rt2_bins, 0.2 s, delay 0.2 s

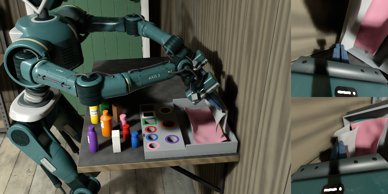R 716 -202 985, 64 15 -75, -74 -15 -66, 2. L 681 -15 987, 65 14 -75, -73 -16 -66, 2. Base. Camera 627 -1234 1608, -14 85 -50, 99 15 -3

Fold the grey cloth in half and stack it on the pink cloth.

0 134 129 129 129 123 129 255 134 130 129 129 124 128 255 128 128 128
